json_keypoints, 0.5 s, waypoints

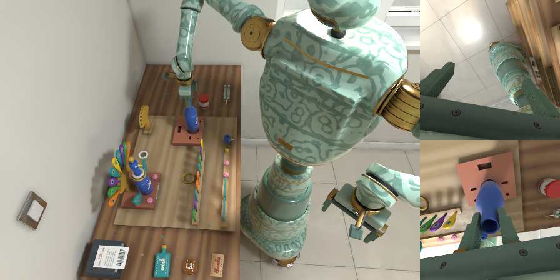R 187 -473 229, 0 0 -100, -73 -68 0, 27. L 291 288 386, 0 0 -100, 0 -100 0, 110. Base. Camera 709 253 1126, -39 -45 -80, -71 70 -5
{"right": {"points": [186.9, -472.9, 349.3, 203.7, -457.0, 229.2, 169.3, -488.7, 229.3]}, "left": {"points": [290.4, 288.5, 506.4, 290.6, 223.4, 386.5, 290.5, 353.4, 386.3]}, "base": [0.0, 0.0, 0.000]}

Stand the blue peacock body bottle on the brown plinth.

{"right": {"points": [187.2, -472.7, 337.3, 201.4, -459.1, 217.2, 171.6, -486.6, 217.4]}, "left": {"points": [291.8, 288.3, 506.8, 292.0, 223.2, 386.9, 291.9, 353.2, 386.8]}}
